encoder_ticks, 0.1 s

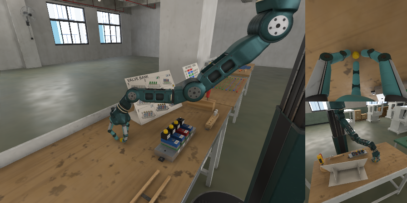R joints -14 38 51 9 -51 166, 632 149 23, 0 0 -100, -91 -41 0, 32, tips 0 -25 152, 21 12 152, -21 12 153. Torso joints 750. Base. Camera 259 717 493, 31 -87 -38, -94 -34 1
1891,2486,2633,2147,1473,3940,32,0,-25,152,21,12,152,-21,12,153,750,0,0,2048

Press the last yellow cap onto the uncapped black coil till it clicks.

1892,2488,2614,2150,1490,3935,33,0,-25,152,21,13,152,-22,12,153,750,0,0,2048
